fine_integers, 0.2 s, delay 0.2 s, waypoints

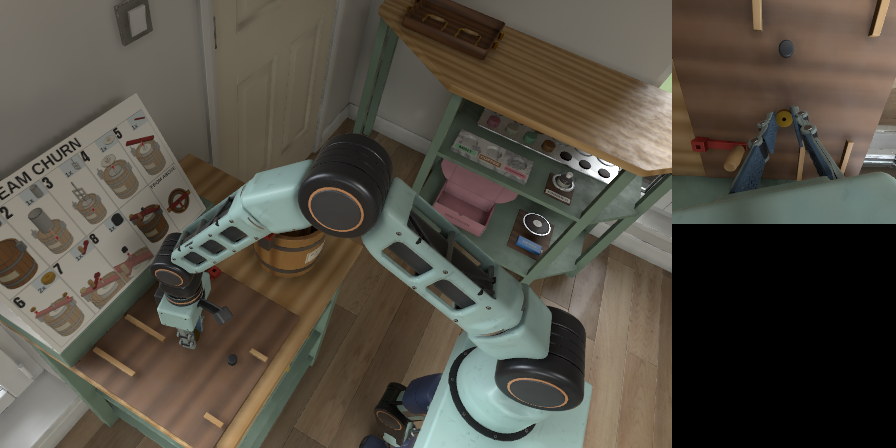R 565 111 830, 0 0 -100, -31 95 0, 26. Base. Camera 239 382 1749, 19 -59 -78, -86 -48 16
56484,11052,83042,-4930,30984,12,2594,0,0,0

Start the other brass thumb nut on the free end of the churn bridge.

56478,11051,86042,-4917,31002,-110,1552,-6,-17,-1
